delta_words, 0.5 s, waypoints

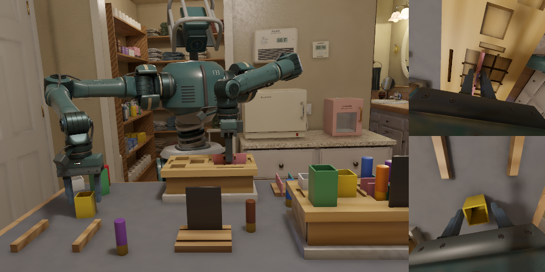R -342 307 781, 0 100 0, -99 0 -12, 62. L 67 239 907, 0 100 0, 6 0 100, 16. Base. Camera 365, -1 18 98, 100 4 0

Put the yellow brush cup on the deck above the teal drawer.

R down 2 near 1 tipaway 0 close 40 L right 0 B500500500
